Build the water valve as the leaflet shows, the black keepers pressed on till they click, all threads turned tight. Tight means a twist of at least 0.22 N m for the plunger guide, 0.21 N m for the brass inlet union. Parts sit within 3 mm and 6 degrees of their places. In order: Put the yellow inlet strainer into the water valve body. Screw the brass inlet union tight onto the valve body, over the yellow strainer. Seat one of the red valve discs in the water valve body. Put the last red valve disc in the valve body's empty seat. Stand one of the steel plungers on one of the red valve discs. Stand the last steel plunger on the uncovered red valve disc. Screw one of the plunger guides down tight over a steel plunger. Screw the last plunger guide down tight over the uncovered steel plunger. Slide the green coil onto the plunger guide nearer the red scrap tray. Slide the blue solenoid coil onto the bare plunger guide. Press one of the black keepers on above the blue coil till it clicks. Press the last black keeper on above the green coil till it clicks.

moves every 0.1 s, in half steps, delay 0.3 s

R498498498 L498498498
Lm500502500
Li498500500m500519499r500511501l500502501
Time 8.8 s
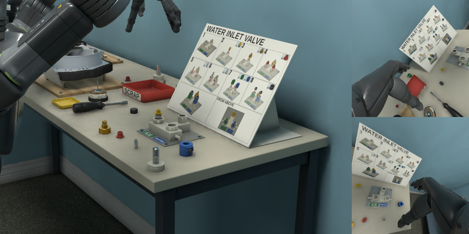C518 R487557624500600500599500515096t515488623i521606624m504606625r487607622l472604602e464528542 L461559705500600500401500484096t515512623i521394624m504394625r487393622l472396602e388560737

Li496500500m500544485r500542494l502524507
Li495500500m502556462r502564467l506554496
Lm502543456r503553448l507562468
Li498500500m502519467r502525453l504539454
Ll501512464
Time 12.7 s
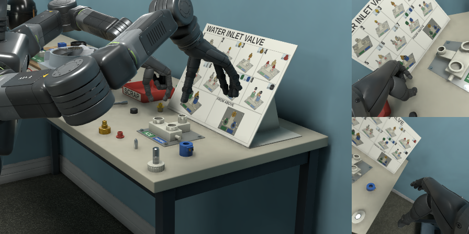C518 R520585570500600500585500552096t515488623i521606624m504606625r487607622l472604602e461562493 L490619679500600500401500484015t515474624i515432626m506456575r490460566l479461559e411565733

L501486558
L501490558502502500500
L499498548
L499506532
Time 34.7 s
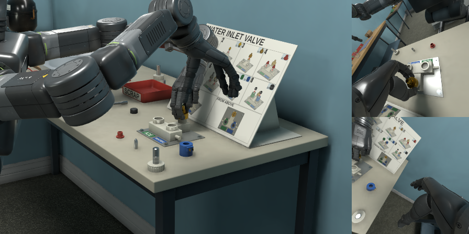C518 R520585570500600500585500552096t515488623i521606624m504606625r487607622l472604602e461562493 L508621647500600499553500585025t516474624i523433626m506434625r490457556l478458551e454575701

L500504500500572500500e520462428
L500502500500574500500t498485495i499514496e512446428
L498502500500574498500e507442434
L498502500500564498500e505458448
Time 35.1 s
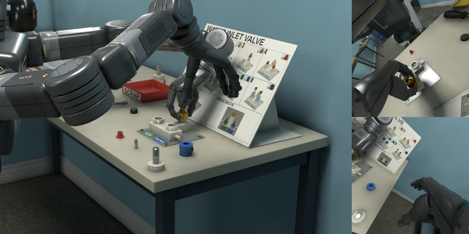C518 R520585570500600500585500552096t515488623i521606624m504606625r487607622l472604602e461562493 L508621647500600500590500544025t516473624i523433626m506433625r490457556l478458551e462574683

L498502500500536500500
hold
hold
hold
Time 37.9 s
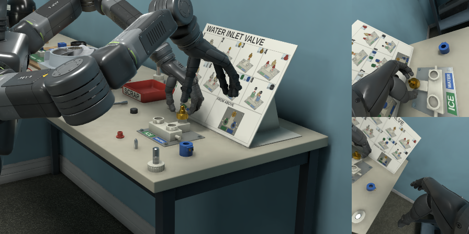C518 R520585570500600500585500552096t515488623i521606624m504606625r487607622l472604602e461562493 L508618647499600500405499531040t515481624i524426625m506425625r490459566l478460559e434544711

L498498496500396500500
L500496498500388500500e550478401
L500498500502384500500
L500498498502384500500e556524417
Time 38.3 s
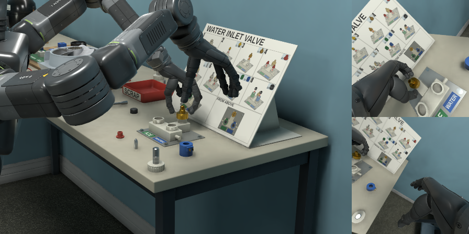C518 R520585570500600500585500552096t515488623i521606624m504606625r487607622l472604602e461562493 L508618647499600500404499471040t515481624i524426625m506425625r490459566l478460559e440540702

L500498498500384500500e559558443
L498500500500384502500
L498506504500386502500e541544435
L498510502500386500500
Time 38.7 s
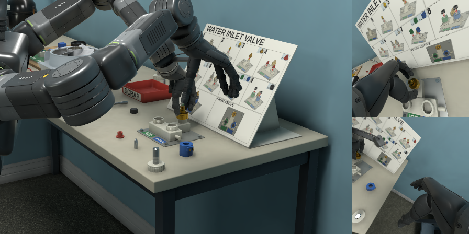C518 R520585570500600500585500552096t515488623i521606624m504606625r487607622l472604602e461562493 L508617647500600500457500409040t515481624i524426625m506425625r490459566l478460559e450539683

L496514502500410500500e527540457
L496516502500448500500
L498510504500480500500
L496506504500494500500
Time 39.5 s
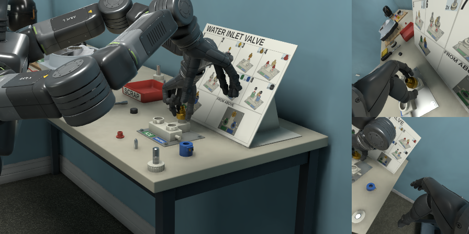C518 R520585570500600500585500552096t515488623i521606624m504606625r487607622l472604602e461562493 L508622647499600500552500414040t515481624i524426625m506425625r490459566l478460559e461553669

L498498502500502500500
L496498502500506500500t500496500i500504500m500504500
L496498502500508500500t500496500i500504500m500504500
L498498502498512500500i500504500m500504500
L498498502498516500500t500497500i500504500m500504500
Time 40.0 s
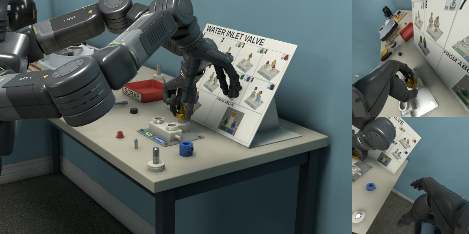C518 R520585570500600500585500552096t515488623i521606624m504606625r487607622l472604602e461562493 L508622647499600500551501414033t515477624i524429625m506429625r490459566l478460559e461553669

L498498500500528498500t500501500i499500500m501500500
L498498498500540498500t501494499i499502499m500502499r500500499l501500499
L498498498500564500500t501487497i499505499m500505498r500500497l501500497e484474520
L498498500500590500500t501484496i499509498m500508497
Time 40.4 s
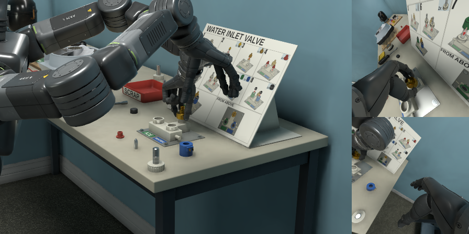C518 R520585570500600500585500552096t515488623i521606624m504606625r487607622l472604602e461562493 L508622647499600500542500409028t515475624i524432625m506432625r490459566l478460559e461552670

L498498500500608500500r500500497
L496498502498612500500t501485496i499510498m500509497r500500497l500500498e468492585
L496496502498612500500l500500498
L498498502498612500500r500500497l500499498
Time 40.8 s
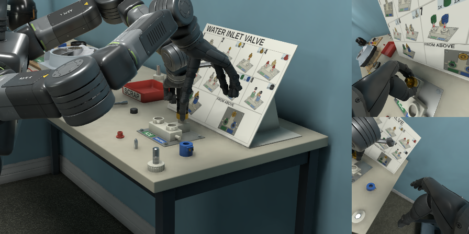C518 R520585570500600500585500552096t515488623i521606624m504606625r487607622l472604602e461562493 L508622647499600500500500400026t515473624i524431625m506432625r490460564l479460557e457547675

L496498502500612500500r500500497l501499498e450504589
L496498502498610500500
L496498502498608500500r500499497l500499498e446524585
L498498502498602500500
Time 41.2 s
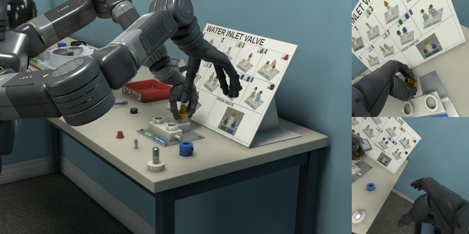C518 R520585570500600500585500552096t515488623i521606624m504606625r487607622l472604602e461562493 L508622647499600500420499440025t515473624i524433625m506433625r490460561l479460554e450546693

L498498502498594498500e461528555
L498498502498582498500m500508498r499499498l500499498
L498498502500574500500
L500498502500572500500
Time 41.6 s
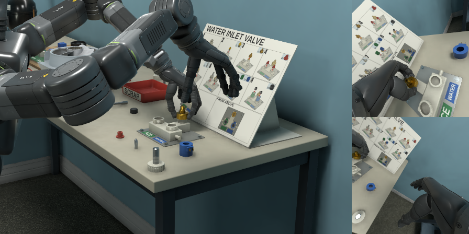C518 R520585570500600500585500552096t515488623i521606624m504606625r487607622l472604602e461562493 L508622647499600500401499513025t515473624i524432626m506432625r490459558l479459552e439550711

L500498500498572500500e504566520
L498498502498576500500e516582512
L498498504500582500500
L498498502500588500500
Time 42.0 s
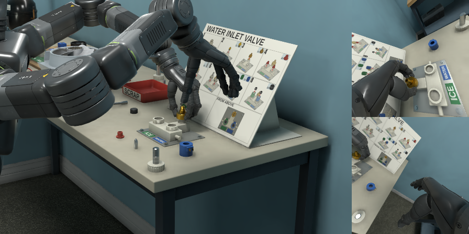C518 R520585570500600500585500552096t515488623i521606624m504606625r487607622l472604602e460562493 L508622647500600500422500563025t515473624i524433626m506433625r490458556l478458551e435557717

L500498502500598500500
L500498502500606500500e561528441
L500498502500610500500
L500498502502612500500
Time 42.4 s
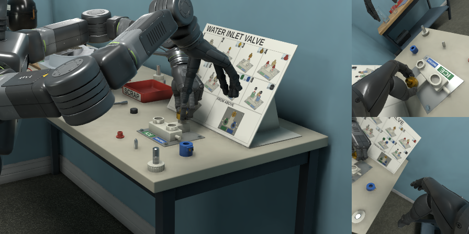C518 R520585570500600500585500552096t515488623i521606624m504606625r487607622l472604602e460562493 L508622648499600500471500596025t516473624i524432626m506433625r490458556l478458551e440571717

L500498502502614498500e568502394
L500498502502608498500
L500498502502590500500
L500498502502574500500e534488419
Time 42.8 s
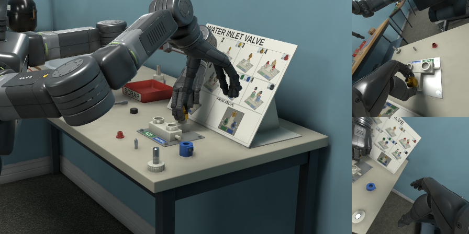C518 R520585570500600500585500552096t515488623i521606624m504606625r487607622l472604602e461562493 L508622648500600499548501588025t516473624i524432626m506432625r490458556l478458551e453577703

L500498500504568500500e522466425
L498498500504568498500e516442428
L498498500504572498500e508434426
L498496502502572498500e505446434
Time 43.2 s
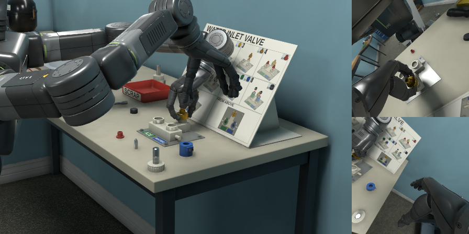C518 R520585570500600500585500552096t515488623i521606624m504606625r487607622l472604602e461562493 L508622647499600498591502542025t516473624i524432626m506433625r490458556l478458551e462576684

L498496502502548498500
L498498502502520498500
L498498504
Lt498485496r500499500
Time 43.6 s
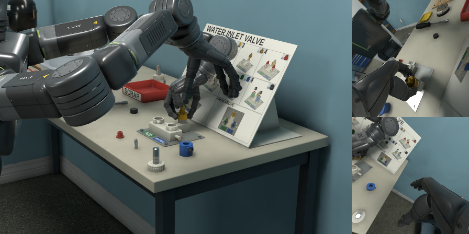C518 R520585570500600500585500552096t515488623i521606624m504606625r487607622l472604602e461562493 L508622647499600499600501499025t516473624i524432626m506433625r490458556l478458551e464564671

hold
hold
hold
hold
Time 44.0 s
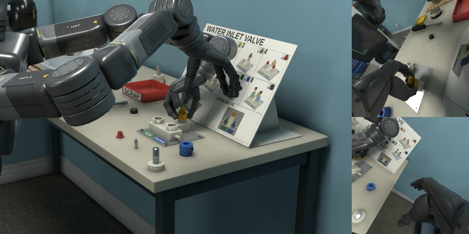C518 R520585570500600500585500552096t515488623i521606624m504606625r487607622l472604602e461562493 L508622647499600499599501490025t516473624i524432626m506433625r490458556l478458551e464563670

L498496504
hold
hold
Lt501487497i499508498m500507498
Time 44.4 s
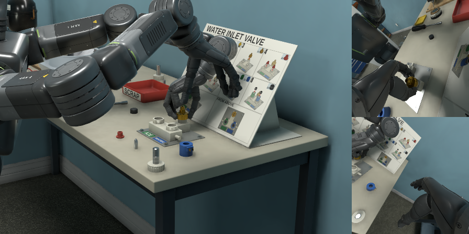C518 R520585570500600500585500552096t515488623i521606624m504606625r487607622l472604602e461562493 L508622647500600500599500490025t515473624i524432626m506432625r490457556l478458551e464563670

L498496502500494500500t500495499i499503499m500503499
L500492502500478500500t500501500i500499500m500499500
L500486502500458500500t500501500
L500480502500426500500t501502500i500499500m500499500
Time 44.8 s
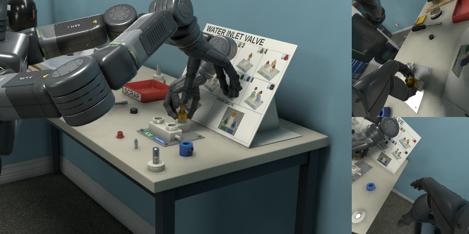C518 R520585570500600500585500552096t515488623i521606624m504606625r487607622l472604602e460562493 L508622647500600500600500490026t514473624i524432626m506432626r490457556l478458551e464563670

L500478504500400500500t501503500i500498500m500499499
L498486506500388500500t500505500i500496500m500497499
L496494504500384500500t500506500i499495499m500496499r500502503l500501501e457514619
L494498502500384500500r500502506l501502505e445532627
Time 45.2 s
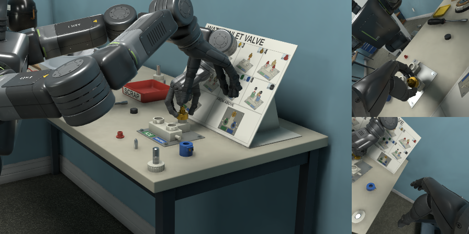C518 R520585570500600500585500552096t515488623i521606624m504606625r487607622l472604602e461562493 L509619647500600500595500530030t514475624i524430626m507429626r490457556l478458551e463564674

L494496502500384498500i500499500m500499500r500501505l501503505
L494496502500384498500t501501500r500500503l501502506e428488598
L494496500498386498500r500500502l500500503
L494498498498392498500r500500502l500500503e435452555
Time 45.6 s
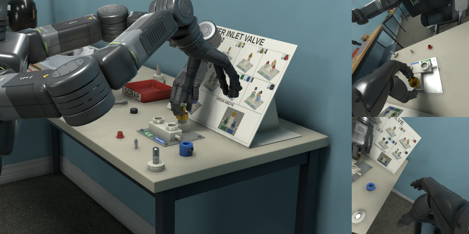C518 R520585570500600500585500552096t515488623i521606624m504606625r487607622l472604602e461562493 L509618648499600501551500586040t514480624i524425625m507425625r490459558l478459552e455566697

L494498496498402498500r500500502
L496498496500412500500r500500502e460424503
L496498498500424500500r500500502l500500501e476434489
L498498498500432500500r500500502e484446484
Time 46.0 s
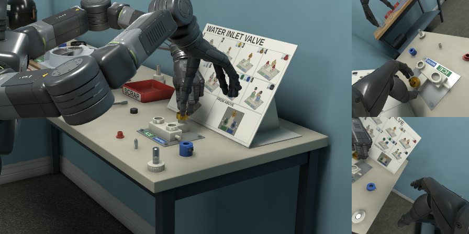C518 R520585570500600500585500552096t515488623i521606624m504606625r487607622l472604602e460562493 L508618648499600501464499593040t515481624i524425626m507426625r490459563l479461558e441560714

L498498498498436500500e492466486
L496498498500436500500e500482488
L498498500500436500500e510502492
L500496500500434498500e516500486
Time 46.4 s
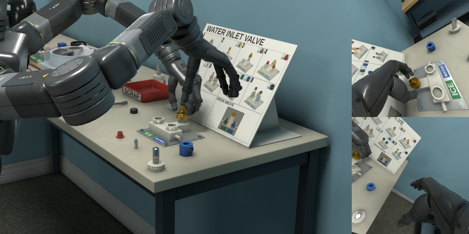C518 R520585570500600500585500552096t515488623i521606624m504606625r487607622l472604602e461562493 L508618648499600500421499561040t515481624i524425626m507426625r490459565l478461559e434546713

L498498500500430498500
L498498498500420500500
L498498498500408500500e538468431
L498498498502396500500
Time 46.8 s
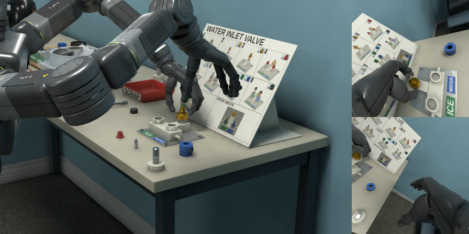C518 R520585570500600500585500552096t515488623i521606624m504606625r487607622l472604602e461562493 L508618648499600500402499519040t515481624i524425626m507426625r490459566l478461559e435545711

L500496498502388500500e552478401
L500498498500384500500
L500498498500384500500e556524417
L498500498500386502500e559556439
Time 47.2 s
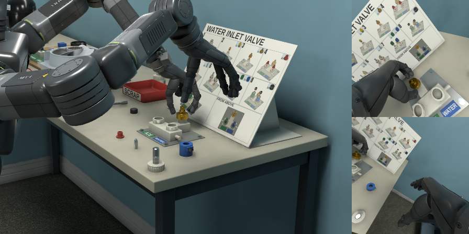C518 R520585570500600500585500552096t515488623i521606624m504606625r487607622l472604602e461562493 L508618647500600500412500452040t515481624i524425626m507426625r490459566l478461559e442539698

L498500500500384502500
L498506502500384502500e541546437
L498510502500388500500
L498514502500412500500e525540459
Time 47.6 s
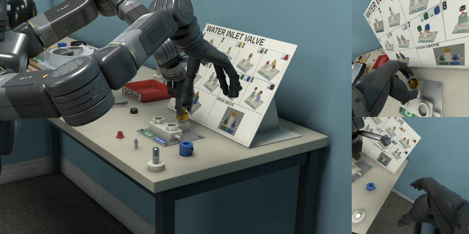C518 R520585570500600500585500552096t515488623i521606624m504606625r487607622l472604602e461562493 L508618647500600500478500403040t515481624i524425626m507426625r490459566l478461559e453543681

L498516504500448500500e516528478
L498512504500476500500
hold
hold
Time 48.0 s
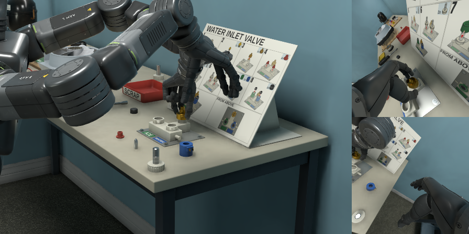C518 R520586570500600500585500552096t515488623i521606624m504606625r487607622l472604602e461562493 L508620647500600500547500412040t515481624i524425626m507426625r490459566l478461559e460552670

L496498502
hold
Li500502500
L498498502500502500500t500496500i500506500m500505500
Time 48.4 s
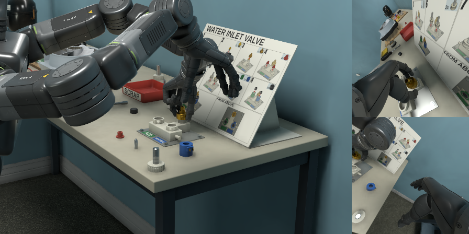C518 R520585570500600500585500552096t515488623i521606624m504606625r487607622l472604602e461562493 L508622647499600500552500415040t515481624i524425626m507426625r490459566l478461559e461554669

L498498502500504500500i500506500
L498498502500506500500t500496500i500506500m500505500
L498498502500508500500t500496500i500506500m500505500
L498498500500512500500i500506500m500505500
L498498500500516498500t500496500m500501500
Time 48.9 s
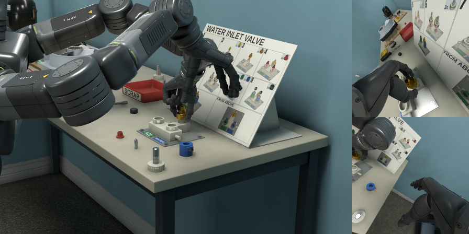C518 R520585570500600500585500552096t515488623i521606624m504606625r487607622l472604602e461562493 L508622647499600500551500414034t515478624i524430626m507429625r490459566l478461559e461554670

L498498500500526498500t500496499i499503499m500502499
L498498498500540500500t500490498i499506498m499505498r500500498l501500498
L498498498498564500500t501484496i498509497m499508497r500500497
L498498500498592500500i498510497l501500497e477466539
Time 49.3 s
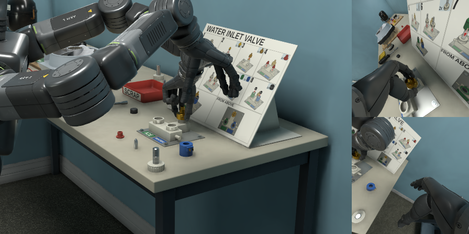C518 R520585570500600500585500552096t515488623i521606624m504606625r487607622l472604602e461562493 L508622647499600500543500410028t516476624i524434626m507432626r490459566l478461559e461553670

L494498500498608500500t500484496i498512497m500510497r500500497e471472559
L494498500500612500500r500500497l501500498e468490581
L494498502500612500500l500500498
L494498502498614500500r500500497l500500498
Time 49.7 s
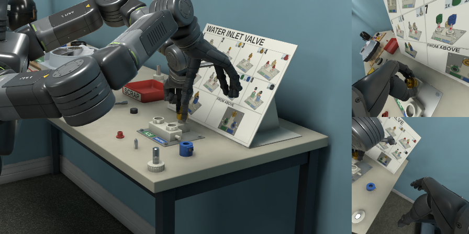C518 R520586570500600500585500552096t515488623i521606624m504606625r487607622l472604602e461562493 L508622647500600500499500400025t516474624i524434626m506432625r490459563l479461557e458548676

L494498502498612500500e448504593
L494498504498612500500t499484496r500499497l500499498
L494498504498608500500
L496498506498600500500e452528571
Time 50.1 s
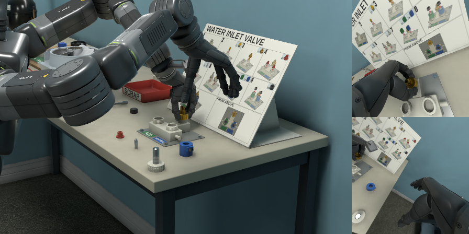C518 R520585570500600500585500552096t515488623i521606624m504606625r487607622l472604602e460562493 L508622647499600500426500433025t516474624i524435626m506433625r490460560l479461555e450547694

L496498506498590500500t498484496r500499498l500499498
L498498506498582498500
L498498506498576500500
L500498508498572500500
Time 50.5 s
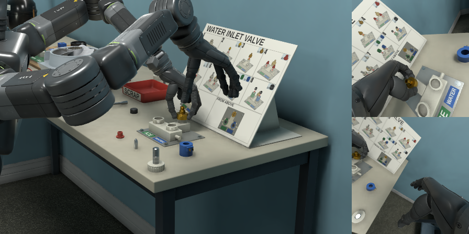C518 R520585570500600500585500552096t515488623i521606624m504606625r487607622l472604602e460562493 L508622647499600500400499496025t516474624i524434626m506433625r490459558l479460553e439551711

L500498506498572500500e500564522
L500498508498574500500
L500498508500578500500
L502498508500588502500
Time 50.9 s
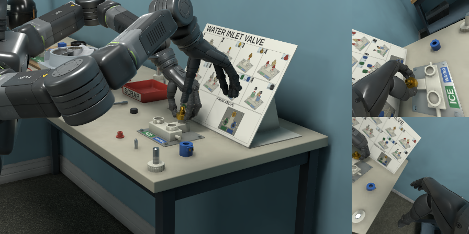C518 R520585570500600500585500552096t515488623i521606624m504606625r487607622l472604602e460562493 L508622647500600500418499558025t516474624i524435626m506433626r490458556l478459551e435558717

L502498508500596502500
L502498508498604502500
L504498508498610502500e568526422
L504498506498612502500e574512404
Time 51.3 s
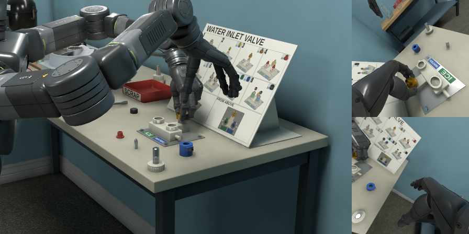C518 R520585570500600500585500552096t515488623i521606624m504606625r487607622l472604602e460562493 L508622647500600501463499593025t516474624i524434626m506433626r490458556l478459551e440570717

L504498504500612500500
L504498504500606500500t498486496i498513496r499499500l500499500
L504498504500588502500e544494405
L502498502500574502500
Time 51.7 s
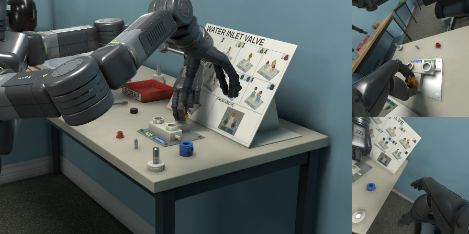C518 R520585570500600500585500552096t515488623i521606624m504606625r487607622l472604602e461562493 L508622648500600500540500592025t516473624i524433626m506432626r490458556l478459551e453576702

L502498500500568500500e520466428
L500500500502568500500e514440426
L500498500502570500500e508436424
L500498500500568500500e503450436
